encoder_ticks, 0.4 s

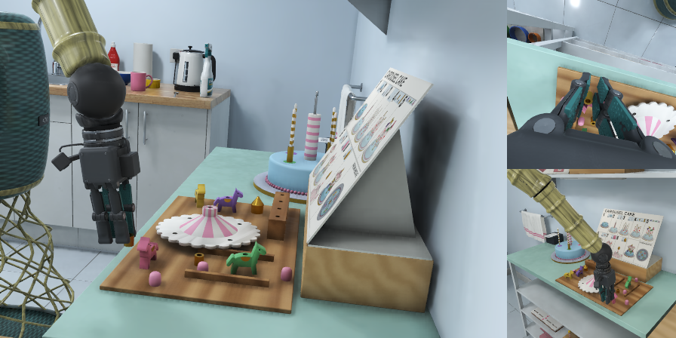R joints 154 21 -32 110 5 -30 143, 602 -612 911, 15 -1 -99, 9 100 0, 15. Torso joints 533. Base. Camera 852 -1409 1244, -4 97 -25, 100 6 8
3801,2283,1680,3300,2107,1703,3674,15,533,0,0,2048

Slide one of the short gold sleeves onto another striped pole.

3805,2280,1678,3298,2108,1695,3673,0,533,0,0,2048
